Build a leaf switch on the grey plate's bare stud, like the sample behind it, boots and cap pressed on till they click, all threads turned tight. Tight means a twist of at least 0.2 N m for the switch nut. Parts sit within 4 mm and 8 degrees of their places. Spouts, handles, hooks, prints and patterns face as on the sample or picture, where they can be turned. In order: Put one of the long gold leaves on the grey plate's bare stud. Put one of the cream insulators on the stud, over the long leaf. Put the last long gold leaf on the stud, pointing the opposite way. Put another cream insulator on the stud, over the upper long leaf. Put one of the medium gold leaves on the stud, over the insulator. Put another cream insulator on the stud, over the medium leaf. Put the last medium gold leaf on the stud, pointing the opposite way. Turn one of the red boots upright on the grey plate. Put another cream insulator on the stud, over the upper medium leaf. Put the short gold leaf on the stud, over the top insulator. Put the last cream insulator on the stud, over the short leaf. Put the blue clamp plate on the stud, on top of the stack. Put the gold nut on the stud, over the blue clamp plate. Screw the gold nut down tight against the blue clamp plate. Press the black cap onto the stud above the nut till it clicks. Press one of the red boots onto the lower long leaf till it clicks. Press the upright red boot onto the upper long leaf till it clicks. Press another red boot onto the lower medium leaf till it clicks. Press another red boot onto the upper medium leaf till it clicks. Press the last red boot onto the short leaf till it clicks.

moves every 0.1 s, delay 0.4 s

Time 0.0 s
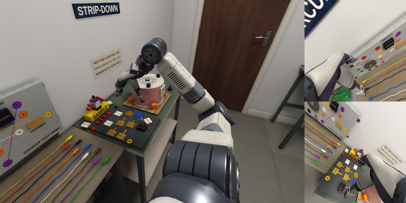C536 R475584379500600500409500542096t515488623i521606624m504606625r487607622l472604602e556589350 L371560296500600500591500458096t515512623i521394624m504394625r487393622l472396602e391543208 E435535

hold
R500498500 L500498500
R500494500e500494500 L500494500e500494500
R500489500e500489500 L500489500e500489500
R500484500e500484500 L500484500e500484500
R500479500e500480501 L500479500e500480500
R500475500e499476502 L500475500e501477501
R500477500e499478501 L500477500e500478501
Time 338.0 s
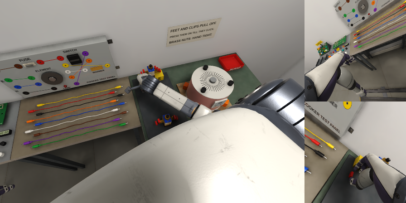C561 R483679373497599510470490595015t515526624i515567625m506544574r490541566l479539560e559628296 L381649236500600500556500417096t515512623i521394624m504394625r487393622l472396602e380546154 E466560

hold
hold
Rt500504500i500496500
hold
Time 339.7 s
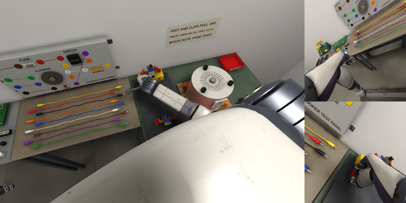C561 R483680373497599510470490595006t515532624i516561625m507544571r491541563l479539557e559628296 L381649236500600500556500417096t515512623i521394624m504394625r487393622l472396602e380546154 E466560

R510490488m500500497r500501497l500501498
R518486478500501500500
R527484468m500500497l500501498
R533483461499501500500e540492475
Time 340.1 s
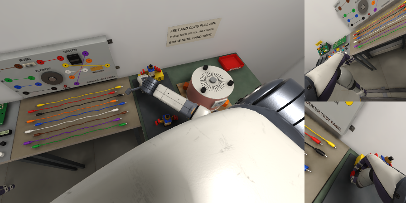C561 R484680373497599510470490595006t515532624i516561625m507544567r490540559l479540554e560628295 L381649236500600500556500417096t515512623i521394624m504394625r487393622l472396602e381546154 E466560

R535483457498500499500m500501498r500501499l500501499e543487474
R536484456498500499500e542484472
R536484456498501500500e542481469
R536483457498501500500
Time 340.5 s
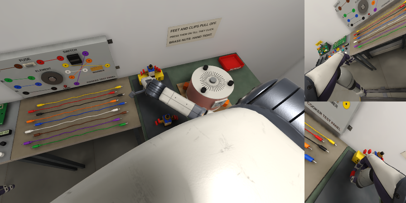C561 R493674362497599510471490595006t515532624i516561625m507544564r490541557l478541552e573626286 L381649236500600500556500417096t515512623i521394624m504394625r487393622l472396602e381546154 E466560

R536483456498501499500
R534486459498500499500
R530490464
R521499475
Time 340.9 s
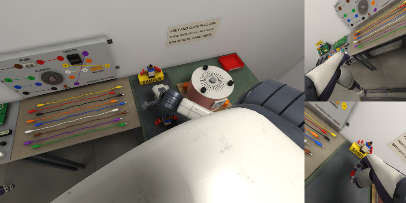C561 R508666343497600508472492596006t515532624i516561625m507545563r490542556l478542551e591618273 L381649236500600500556500417096t515512623i521394624m504394625r487393622l472396602e380546154 E466560

R512506485e510488486
R505506494e503495495
Re501498500
R500501500499501500500t503518494r500501500
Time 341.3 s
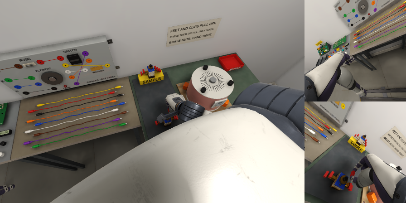C561 R522661327498600506472494596006t515532624i516561625m507545563r490542556l478542551e604607260 L381649236500600500556500417096t515512623i521394624m504394625r487393622l472396602e380546154 E466560

hold
R499500500500500500500
hold
R499502501500500501500
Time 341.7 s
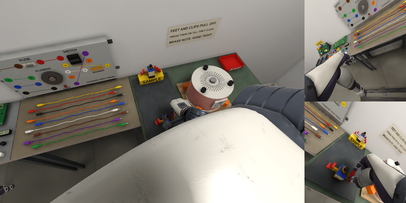C561 R524663324498600506472494596006t515532624i516561625m507545563r490542556l478542551e605605258 L381649236500600500556500417096t515512623i521394624m504394625r487393622l472396602e381546154 E466560

R500504501
R500505500500499502500
R500505500500499502500
R500504500
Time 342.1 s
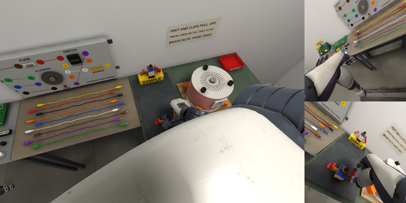C561 R524663324498600505472494596006t516532624i516561625m507545563r490543556l478542551e605606259 L381649236500600500556500417096t515512623i521394624m504394625r487393622l472396602e380546154 E466560

R499504500
R499505500
R500505500
R500505500
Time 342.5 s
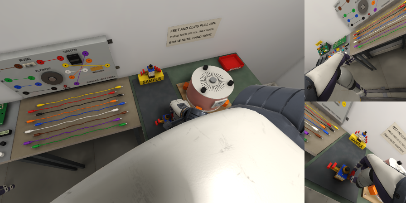C561 R524665324496600505472494596006t516532624i516561625m507545563r490543556l478542551e605605258 L381649236500600500556500417096t515512623i521394624m504394625r487393622l472396602e380546154 E466560

R500505500
R500505500
R500504500
hold
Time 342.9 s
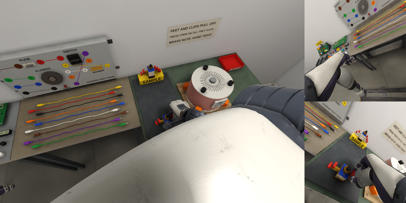C561 R523667324496600505472494596006t516532624i516561625m507545563r490543556l478542551e604606258 L381649236500600500556500417096t515512623i521394624m504394625r487393622l472396602e380546154 E466560

R500502500
hold
hold
Rt504531486i505471486m500499501
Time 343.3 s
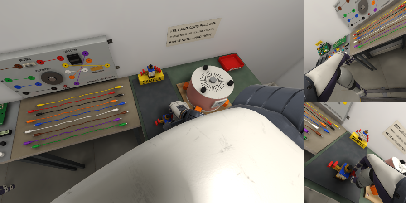C561 R523668325495600505472494596006t516532624i516561625m507545563r490543556l478542551e604606257 L381649236500600500556500417096t515512623i521394624m504394625r487393622l472396602e380546154 E466560

Rt507545472i509457471
R500504500t508548469i511455468
R500505500t508548469i511454467m500501500
R501506500t507546470i511452466m500501499
R501509501t507544471i512451466
R501511501499500500500t506543472
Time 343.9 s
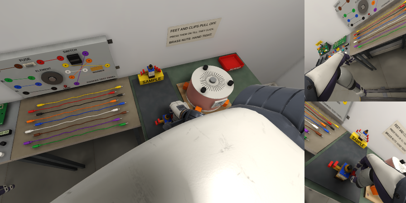C561 R523669324495600505472494596003t516535623i516562625m507544564r490543556l478542551e604606257 L381649236500600500556500417096t515512623i521394624m504394625r487393622l472396602e380546154 E466560

R502512501t506544471
R502513501
R502514502
R502514502
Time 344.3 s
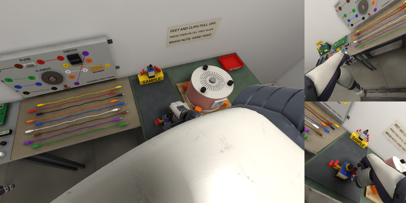C561 R524670325495600506472493596003t516537622i515564624m507545563r490543556l478542551e604606257 L381649236500600500556500417096t515512623i521394624m504394625r487393622l472396602e380546155 E466560

hold
R501510503
R501506503
R500503504
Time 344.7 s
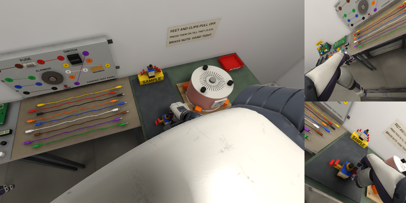C561 R524671325494600506471493596002t516539621i515566625m507545563r490543556l478542551e604606257 L381649236500600500556500417096t515512623i521394624m504394625r487393622l472396602e380546156 E466560

R499500504
R499499504
hold
hold
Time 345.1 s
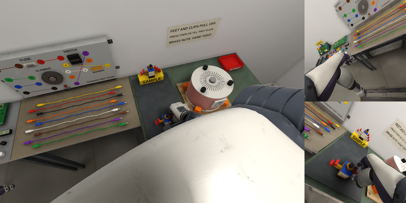C561 R524670324495600505471493596002t516539621i515566625m507545563r490543556l478542551e604606257 L381649236500600500556500417096t515512623i521394624m504394625r487393622l472396602e380546155 E466560

R500500501
hold
hold
Rt506540473
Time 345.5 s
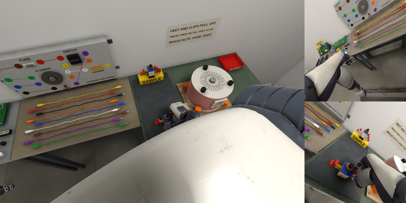C561 R524670324495600504472494596002t516539621i515566625m507545563r490543556l478542551e604606257 L381649236500600500556500417096t515512623i521394624m504394625r487393622l472396602e380546155 E466560

R500500500
hold
hold
hold
R500500500
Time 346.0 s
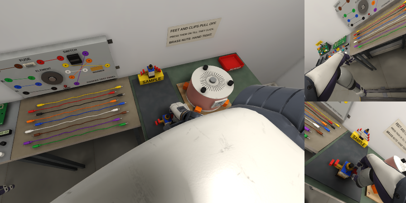C561 R524670323495600505472494596001t516540621i515567625m507545563r490543556l478542551e604606256 L381649236500600500556500417096t515512623i521394624m504394625r487393622l472396602e380546154 E466560

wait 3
Rt505533481i510454476
Rt501514495i503480495
Rt500499500i500501500
Rt500498500i500504500
Rt500499499
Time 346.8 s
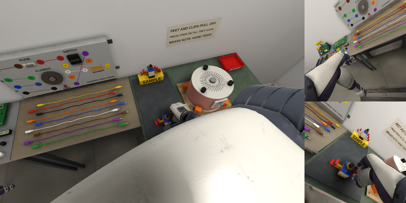C561 R524670323495600505472494596001t516540621i515567625m507545563r490543556l478542551e604606256 L381649236500600500556500417096t515512623i521394624m504394625r487393622l472396602e380546154 E466560

Ri500502500
R500500501t500493500i500505500m500500501r500500501l500500501
R500493506t499480502i500512500m500499505r500499502l501498503
R500484512t499481502i500508500m500498507r500498506l501497504
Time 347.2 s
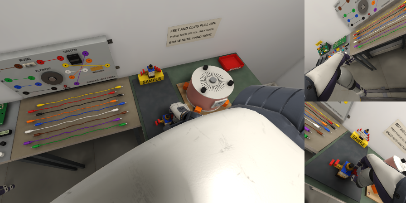C561 R524670323495600505472494596006t516537622i515570625m507545563r490543556l478542551e604606256 L381649236500600500556500417096t515512623i521394624m504394625r487393622l472396602e380546154 E466560

R501475521499500499500t499486502m500498508r500499504l501497504
R503469530499500498500m499500506l500499505
R505466538498500498500m499500504r500500502l500501503
R506464543498500498500t500499500l500501503
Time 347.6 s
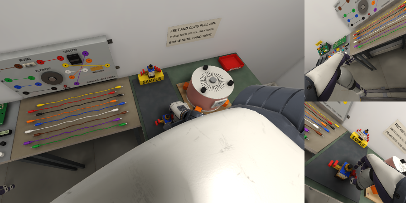C561 R524667325495600505472494596026t515521623i515580625m507544567r490542559l479540554e605606258 L381649236500600500556500417096t515512623i521394624m504394625r487393622l472396602e380546154 E466560

R505468540498500498500m500500501r500500502e504488547
R504473535498500498500r500500502e502488540
R503482524e500492526
R502488515500501499500r500500502e500495515
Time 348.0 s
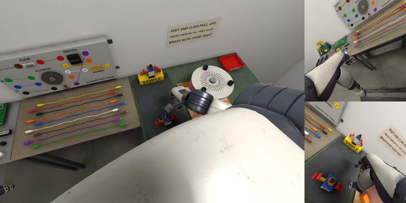C561 R526653340498600502472497596031t515515624i515580625m506543573r490541563l478539558e607603276 L381649236500600500556500417096t515512623i521394624m504394625r487393622l472396602e380546154 E466560

R501494507r500499501e500498507
R501498502500500500500r500499501
hold
hold
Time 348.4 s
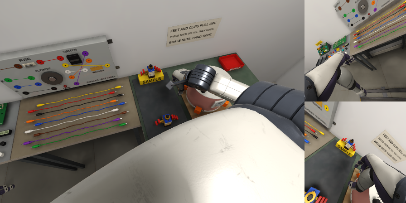C561 R527644352500600500472500596032t515515624i515580625m506543574r490541565l478539559e608599288 L381649235500600500556500417096t515512623i521394624m504394625r487393622l472396602e381546154 E466560

hold
hold
hold
hold
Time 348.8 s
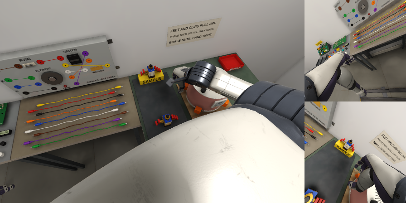C561 R527643352500600500472500596032t515515624i515580625m506543574r490540566l478539559e608599289 L381649236500600500556500417096t515512623i521394624m504394625r487393622l472396602e380546154 E466560

hold
hold
hold
hold
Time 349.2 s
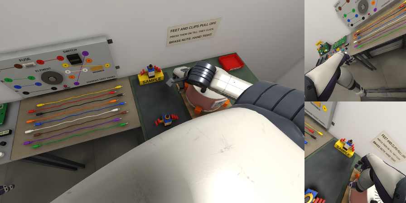C561 R527643352500600500472500596032t515515624i515580625m506543574r490540566l478539559e608599289 L381649236500600500556500417096t515512623i521394624m504394625r487393622l472396602e380546154 E466560

hold
hold
hold
hold
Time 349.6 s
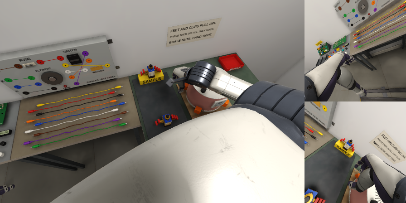C561 R527643352500600500472500596032t515515624i515580625m506543574r490540566l478539559e608599289 L381649236500600500556500417096t515512623i521394624m504394625r487393622l472396602e380546154 E466560

done
